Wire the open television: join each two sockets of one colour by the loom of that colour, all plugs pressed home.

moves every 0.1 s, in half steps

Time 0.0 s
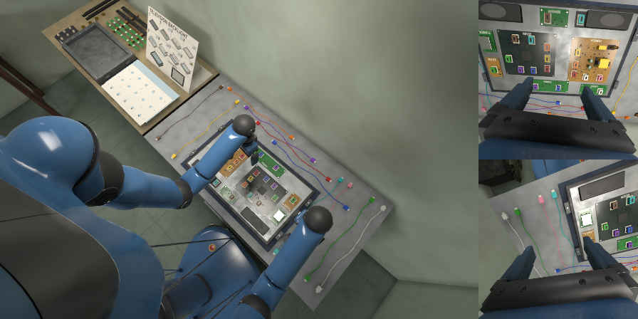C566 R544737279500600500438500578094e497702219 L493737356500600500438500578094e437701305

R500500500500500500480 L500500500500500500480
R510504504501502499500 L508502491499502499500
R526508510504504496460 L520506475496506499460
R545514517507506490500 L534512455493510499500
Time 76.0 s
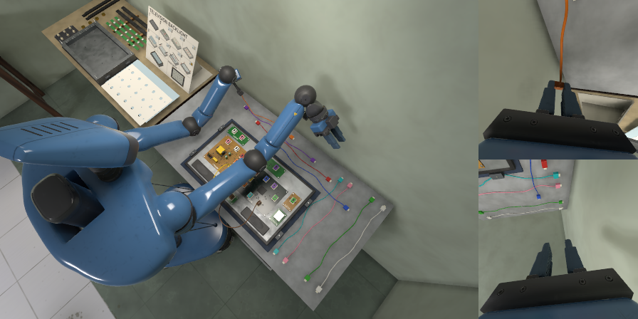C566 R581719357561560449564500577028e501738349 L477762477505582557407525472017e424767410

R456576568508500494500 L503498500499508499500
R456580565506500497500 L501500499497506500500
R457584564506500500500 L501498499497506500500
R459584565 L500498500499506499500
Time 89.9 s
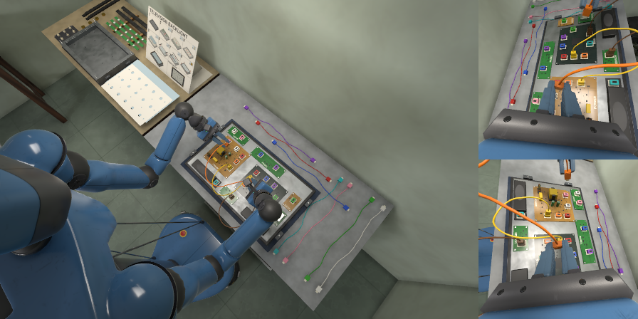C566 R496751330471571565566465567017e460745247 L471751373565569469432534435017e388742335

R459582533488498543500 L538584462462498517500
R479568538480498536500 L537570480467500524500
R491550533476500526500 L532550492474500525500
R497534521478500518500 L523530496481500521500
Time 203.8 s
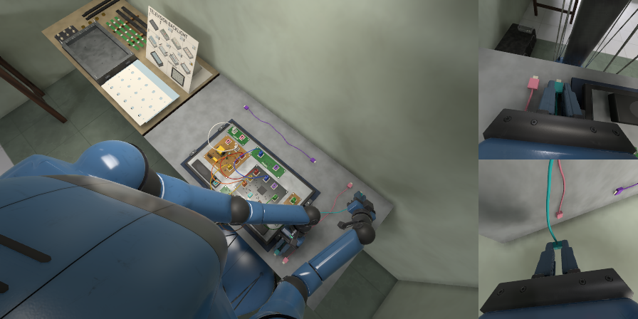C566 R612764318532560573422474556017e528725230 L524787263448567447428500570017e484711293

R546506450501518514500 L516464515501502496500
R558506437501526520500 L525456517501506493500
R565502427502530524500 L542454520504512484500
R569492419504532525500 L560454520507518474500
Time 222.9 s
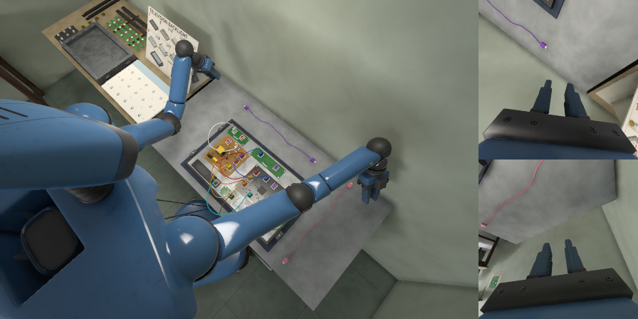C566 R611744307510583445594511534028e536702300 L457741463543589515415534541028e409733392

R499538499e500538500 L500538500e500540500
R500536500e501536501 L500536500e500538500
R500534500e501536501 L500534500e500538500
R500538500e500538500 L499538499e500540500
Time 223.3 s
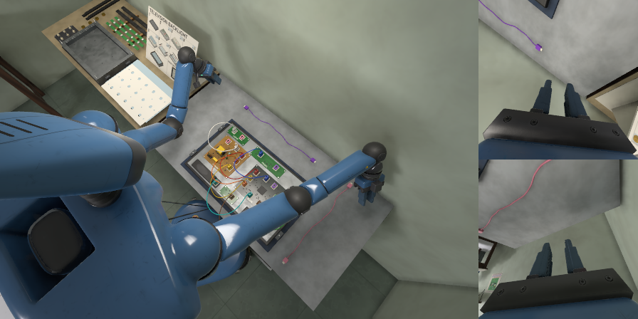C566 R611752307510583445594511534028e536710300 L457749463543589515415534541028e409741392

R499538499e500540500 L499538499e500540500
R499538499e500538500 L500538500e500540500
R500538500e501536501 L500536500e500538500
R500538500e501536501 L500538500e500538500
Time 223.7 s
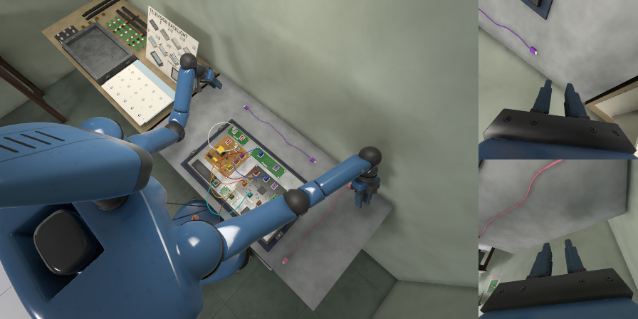C566 R611761307510583445594511534028e536719300 L457758463543589515415534541028e409750392

R500534500e500536500 L500536500e500538500
R500534500e500538500 L500536500e500538500
R500538500e500538500 L499536499e500540500
R499538499e500540500 L499538499e500540500
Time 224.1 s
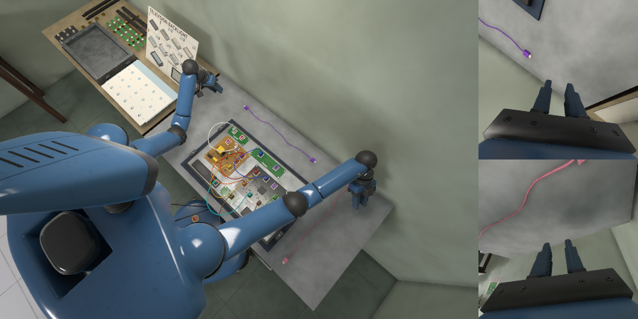C566 R611770307510583445594511534028e536727300 L457767463543589515415534541028e409758392

R499536499e500538500 L500536500e500538500
R500530500e501536501 L500530500e500536503
R500522500e501532501 L500522500e503530506
R500512500e501518501 L500512500e502518504
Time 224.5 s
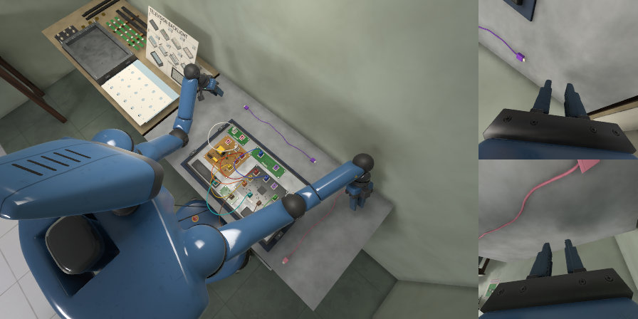C566 R611775307510583445593511534028e536735300 L457772463543589515415534541028e409766393

hold
R499500499
hold
hold
hold
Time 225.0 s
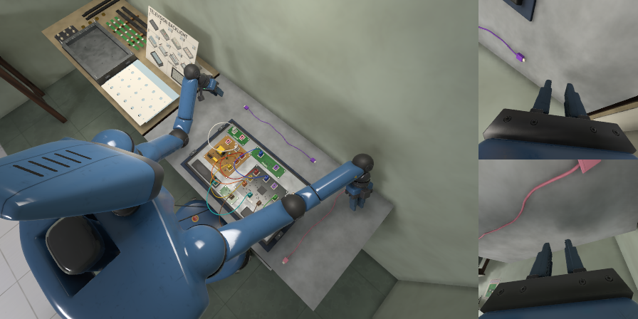C566 R611776307510583445594511534028e536736300 L457773463543589515415534541028e409766393

R492502514496496499500 L493502510503496508500
R483502530493494496500 L487504520506492517500
R469504551493490493500 L483502530509488525500
R461508565491486492500 L477502536511486529500
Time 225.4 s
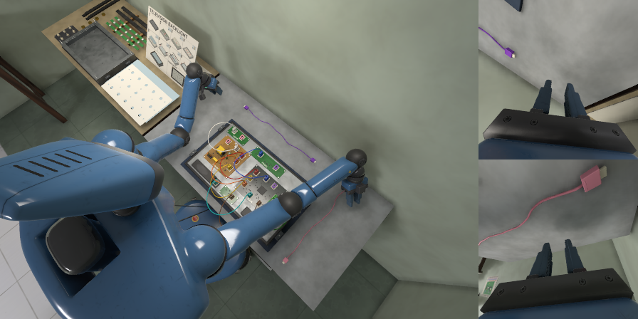C566 R608776314515580442592510538028e532739304 L455773467532592521410522537028e412765394

R452510578491484492500 L476500535510484531500
R447508584493482490500 L476496529508486529500
R445506588494482492500 L478494523508488527500
R447504590495482493500 L480492522507490522500
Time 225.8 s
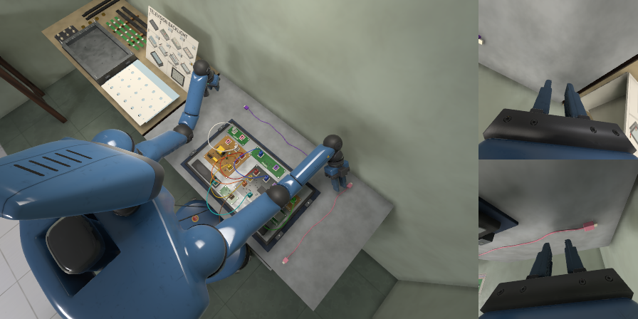C566 R596778332528575440587506549028e522744313 L450773474508595530404500528028e417761396

R448498591497482494500 L481492518505490521500
R448498591498482493500 L482492516505490521500
R448496591500482494500 L484494515504490520500
R448498588500482494500 L485492513502492518500
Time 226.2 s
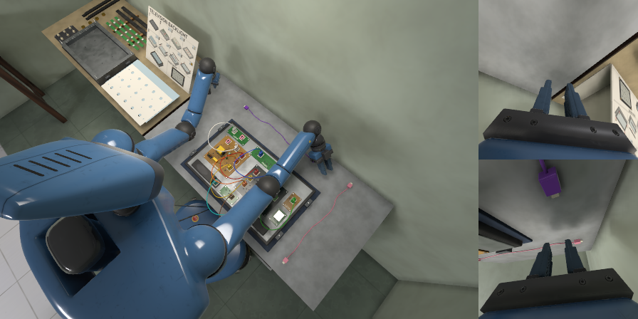C566 R587778350539573443580504559028e513742323 L446772478493594532403486521028e420757398

R452496578500482494500 L485492510503492517500
R459496565500484497500 L488492508503494514500
R468496549500488497500 L490492505502496510500
R477496533500492497500 L494494503502496507500
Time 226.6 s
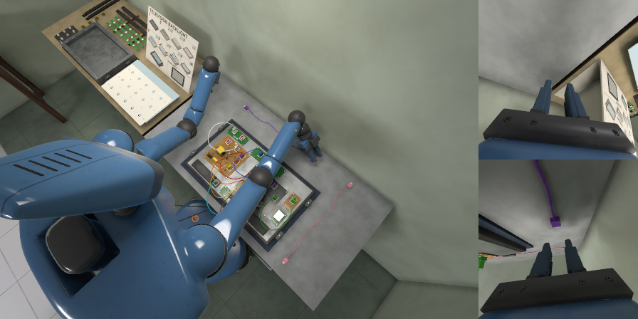C566 R576777368549571449572501570028e506738329 L443770480480592534405473516028e422755399

R488500516
R496500504 L500500500
hold
hold
hold
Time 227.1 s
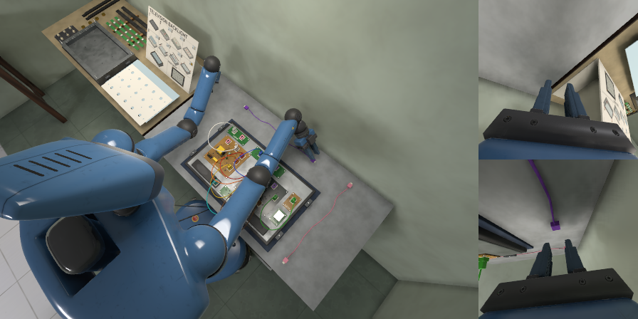C566 R575777370550570449571501571028e505737330 L443770480478591534405472514028e423754399

R500516500503500500500
R500534500
R501540499
R501536499
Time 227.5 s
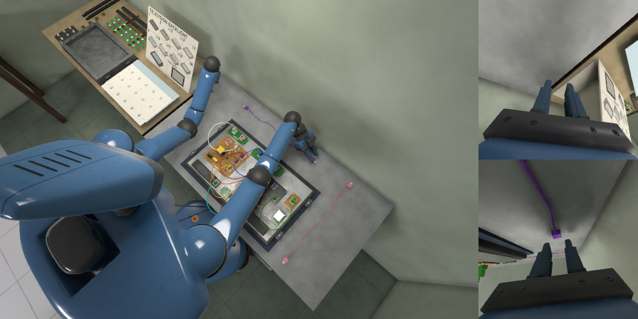C566 R575783370550571450571500571028e505738330 L443770480478591534405472514028e423754399

R500528500
R499520501
R500510500
R500504500
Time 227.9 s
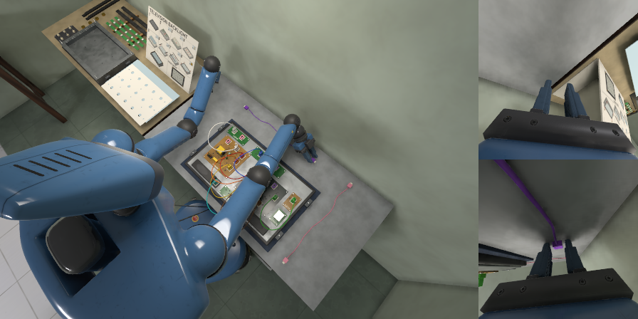C566 R575788370550571450571500571028e505737330 L443770480478592534405472514028e423754399

hold
hold
R499502499500500500472
hold
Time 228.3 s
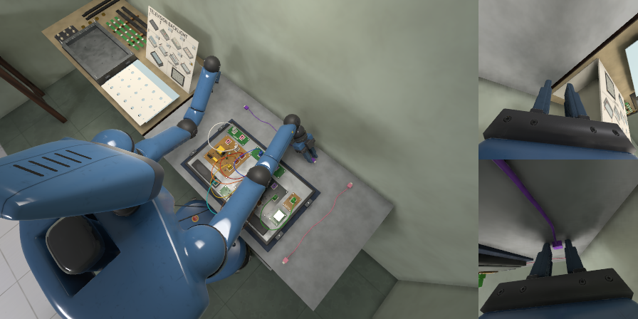C566 R575788370550571450571500571027e505737330 L443770480478592534405472514028e423754399

hold
hold
hold
R501502501
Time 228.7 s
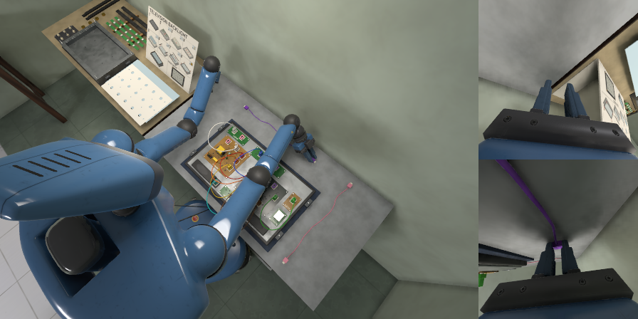C566 R574788370550571450571500571017e505737330 L443770480478592534405472514028e423754399

hold
hold
R500482503 L497500503502494507500
R493464505500502497500 L492498506503484514500
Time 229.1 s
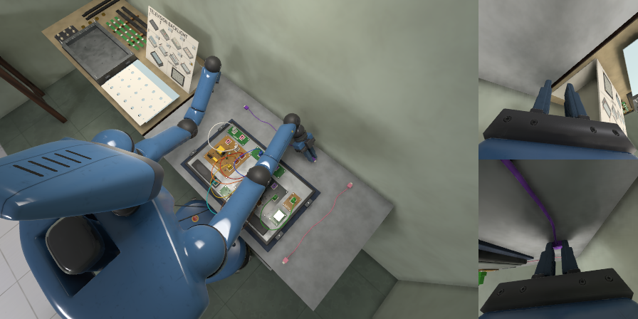C566 R574785370550571450571500571017e505737330 L442770481474590534406468511028e423754399

R475454501498512490500 L489496506505476518500
R456454495496522480500 L486496506507470522500
R449464493499528472500 L489502503509464522500
R453480495502530466500 L496504502512462519500
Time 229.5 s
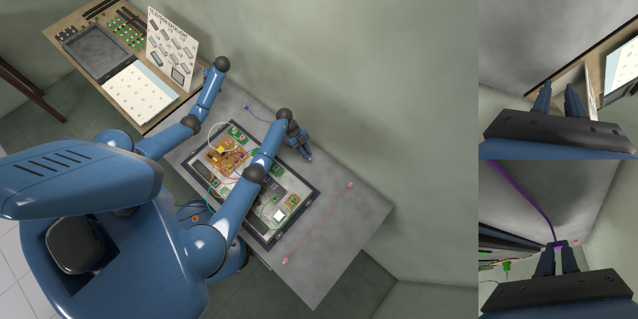C566 R565777370552562441581487558017e501739332 L440770482452583529412454486028e428749400

R470492497503522473500 L505510494515458514500
R489494500506510484500 L519516485520456505500
R501490501507500493500 L541522470525458496500
R506480505506494497500 L565522456528462490500
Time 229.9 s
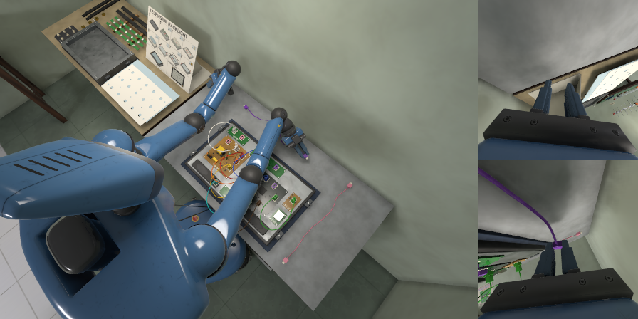C566 R563775370555558440582476552017e497741332 L445773479442578525422456456028e434744400

R507468510506488500500 L582518450529472489500
R508458512506484500500 L590514447529480489500
R506458511506484503500 L596510447528488490500
R506460508507484504500 L597504448527492492500
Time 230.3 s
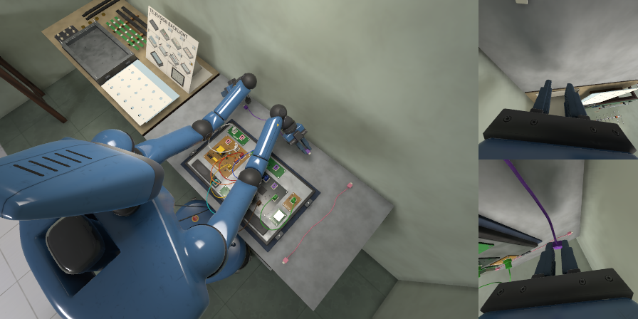C566 R564766373560562450576474560017e496745331 L467777466444575534428476434028e443745392

R510464507510486507500 L597502448525494491500
R511470502510488510500 L596500450526496489500
R513476498509488508500 L586500454522498491500
R513482498507490507500 L571498462518498492500
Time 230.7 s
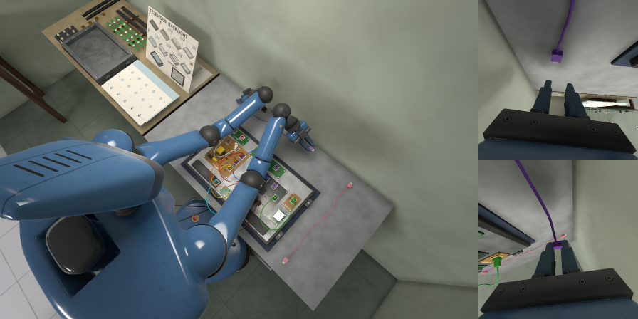C566 R567760373561569461571474565017e498747329 L487777455447572545429493429028e452744383

R510486498506492505500 L553498470514498494500
R507488498506494503500 L535500477510500495500
L517498488506500497500
R500498500501500501500 L506498497
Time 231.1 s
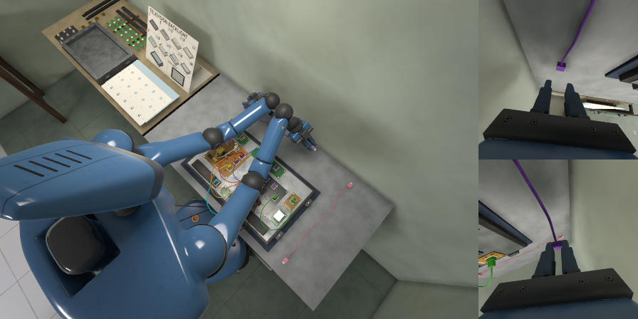C566 R568759373561571465570473567017e499747328 L493777451449570550430500429028e456742379

hold
hold
hold
hold
hold
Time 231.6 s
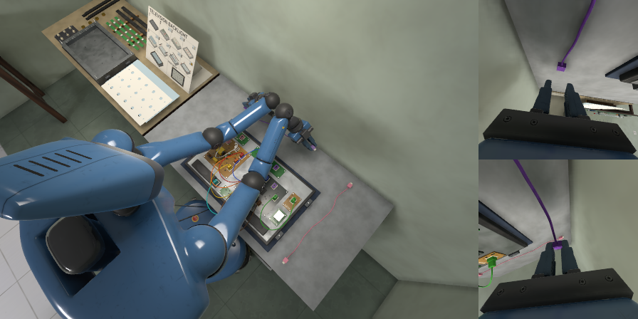C566 R568759373560572465570474566017e499747328 L493777451449570550430500429028e456741379

L496518502499500499500
L494536503
L496540502
L497536500
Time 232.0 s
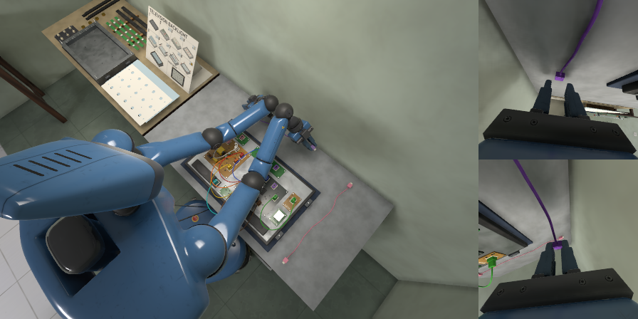C566 R568759373560572465570474566017e499747328 L492783452450571549430500429028e455743379

L499528499
L499520499
L500512500
L500506500
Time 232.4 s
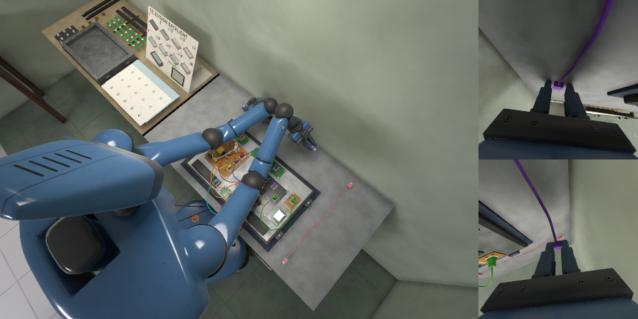C566 R568759373560572465570474566017e499747328 L492788451450571549430500429028e455743379

L500502500
hold
hold
L500502500500498500472
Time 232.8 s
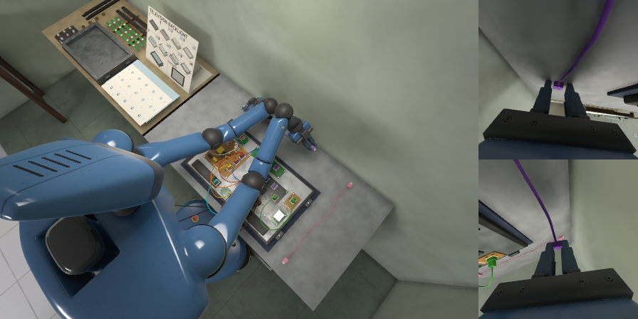C566 R568759373560572465570473566017e499747328 L492788451450571549430500429028e455743379

hold
hold
hold
hold
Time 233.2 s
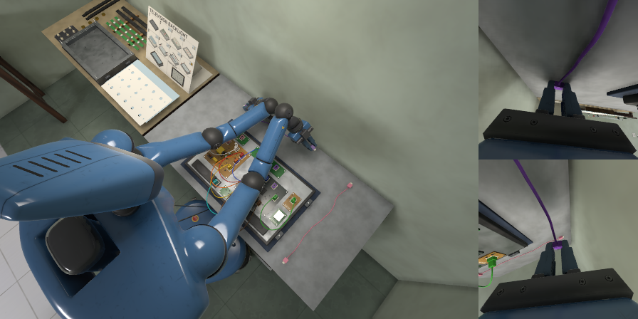C566 R568759373560572465570473566017e499747328 L492788451449571549430500428017e455742379

hold
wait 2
R497502503507506498500 L503490500
R493504510514510497500 L501476501499500499500
R484504523518512498500 L489464509497500494500
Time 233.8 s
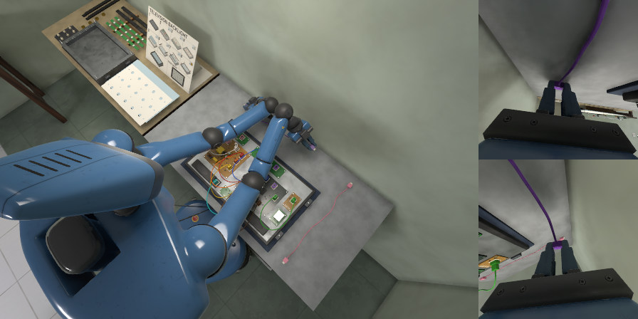C566 R568759374560573466572469562017e499747328 L493785452449571549430500428017e455742379

R472500536521514498500 L470462518491498489500
R461496545520510499500 L450470530487496485500
R454496550517506502500 L438480538485496481500
R455498548514504505500 L434488539485498478500
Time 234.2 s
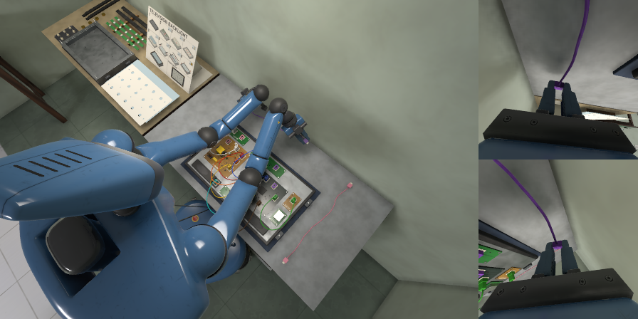C566 R560759383558577473576461551017e496744331 L483779458457581541432501427017e448748384

R461496543512502505500 L436490539485498478500
R466498534509500505500 L443490535487500482500
R471498528507500504500 L450492527490500485500
R478500521506500503500 L463492520492500488500
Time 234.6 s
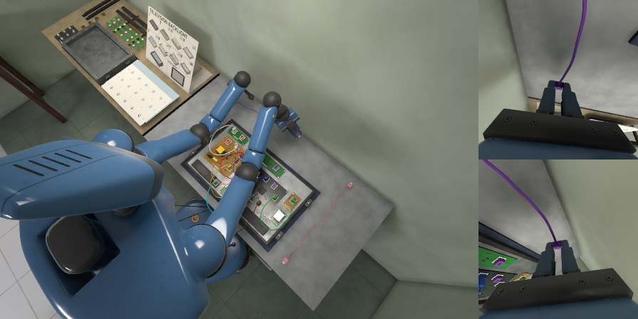C566 R553759391555580477578460548017e493740335 L472777465469589533432504426017e438752390

R485500516503500503500 L475494512495500490500
R492498509503500503500 L489496506
L496498502
R500500497
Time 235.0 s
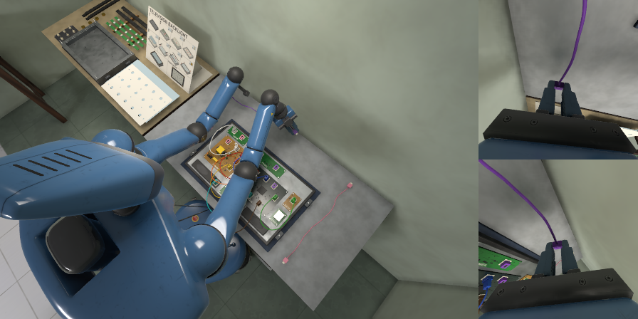C566 R550759394554582479579460547017e493738336 L467776467474592530433505426017e435752392

hold
L500500500
R500498500 L500498500
R500492500e499490501 L500492500e500494500
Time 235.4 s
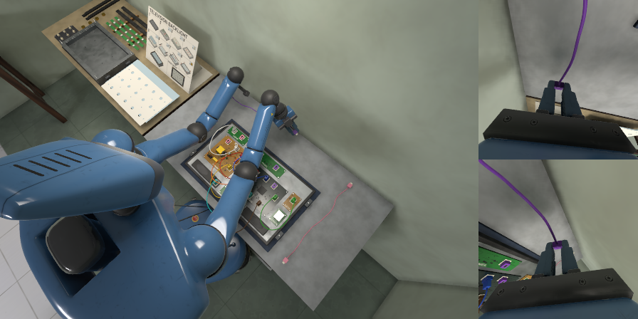C566 R550759394553582479579460547017e493739336 L467776467474592530433505426017e435752392

R500482500e499480501 L500482500e499484499
R499470499e500470500 L499472499e499474499
R499462499e500462500 L499462499e499464499
R499454499e500456500 L499454499e500458500
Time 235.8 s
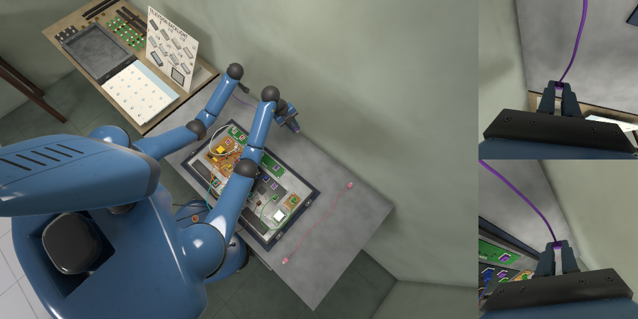C566 R550753394553582479579460547017e493733336 L467770467474591531433505426017e435747392

R500448500e500452503 L500446500e501454501
R501450499e500454503 L500450500e501456501
R501454499e500456503 L500452500e500458500
R499460499e500460500 L500460500e500462500
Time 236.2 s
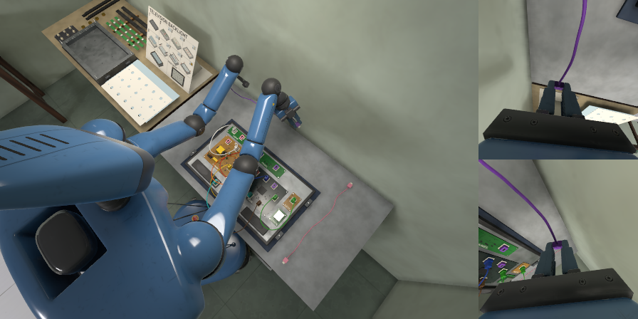C566 R551741394553582479579460547017e493723336 L467758467474592531433505426017e436737393

R499460499e499460501 L500460500e500462500
R500462500499500499500e500460500 L500462500e499462499
R500460500e500458500 L500458500e499462499
R499460499e500460500 L499460499e499462499
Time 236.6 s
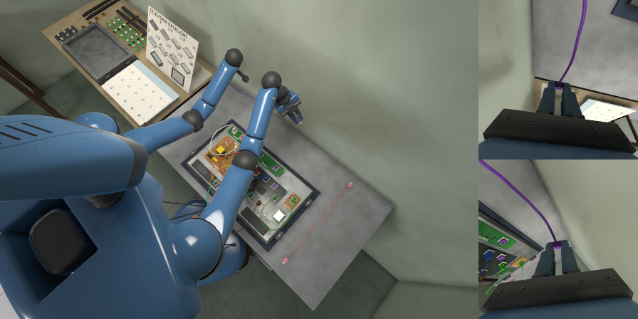C566 R550732394554582479579460547017e493714336 L467750467474591531433505426017e436728393

R499458499e500460500 L499458499e499460499
R500458500e500458500 L500458500e500460500
R500460500e500460500 L500460500e500462500
R500462500e500462500 L500462500e499464499
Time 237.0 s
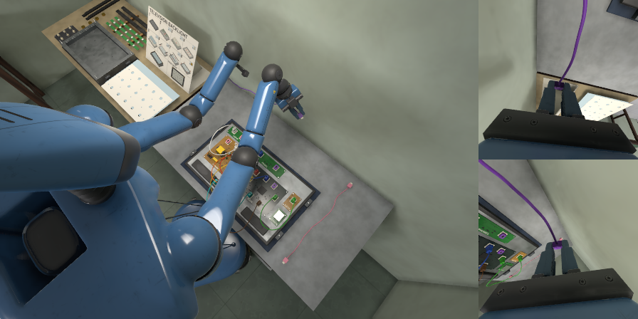C566 R550723394554582479579460547017e493705336 L467741467474591531433505426017e436719393

R499464499e501464499 L500464500e499464499
R499464499e500462500 L501462499e499464499
R500462500e500462500 L500462497e499462499
R500460500e500460500 L499460499e499462499
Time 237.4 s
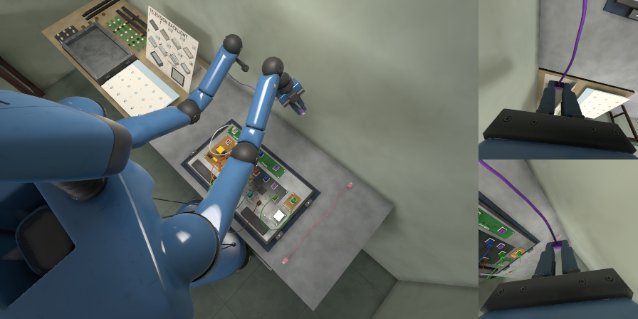C566 R550715394554582479579460547017e493697336 L467733467474592530433505426017e436711392

R499458499e500460500 L500460500e500462500
R499460499e500462500 L500460500e500462500
R500460500e500462500 L500460500e500462500
R501464499e501462499 L500462500e499464499
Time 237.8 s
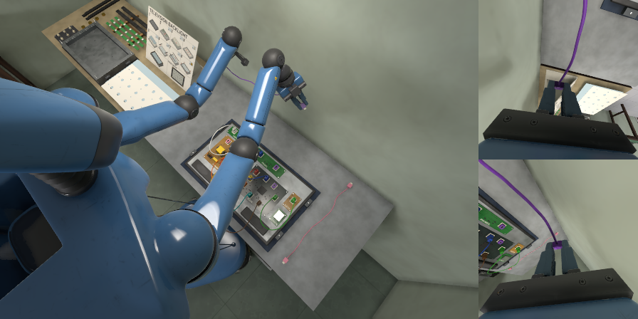C566 R550706394554582479579460547017e493688336 L467724467474592531433505426017e436702393

R501470499e500466497 L500470500e497466497
R499480499e500472497 L499480499e497472497
R499490499 L499490499
R500496500
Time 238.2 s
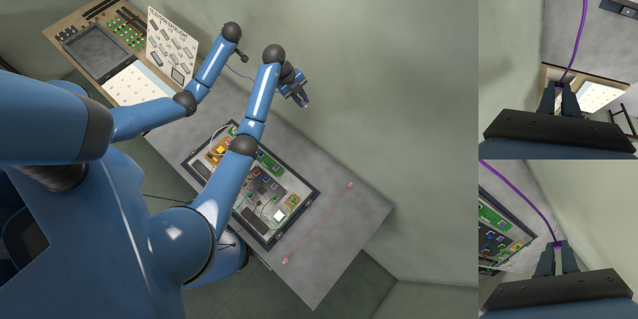C566 R550703393554582479579460547017e492682336 L467720467474592531433505426017e435696392

hold
hold
hold
hold
hold
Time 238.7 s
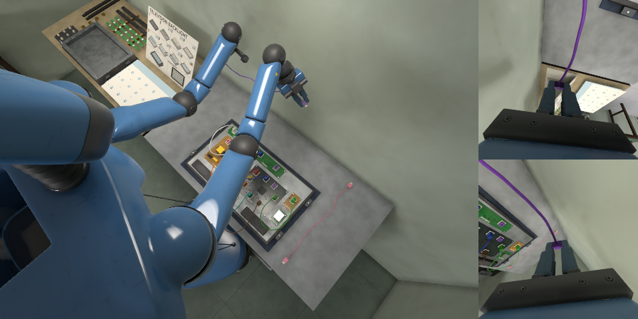C566 R551703394554582479579460547017e493682336 L467720467474592530433505426017e435696392

B500495500
B500484500
B500471501
B500460501
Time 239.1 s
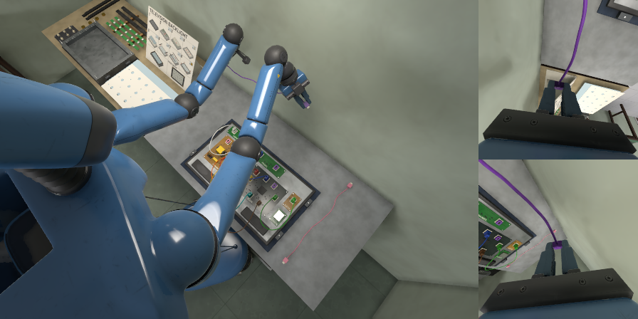C566 R553702391554581478578460547017e497682331 L470721464474592530433505426017e440696388

B500451500
B500444499
R503500494501500501500 B500439500
B500438501
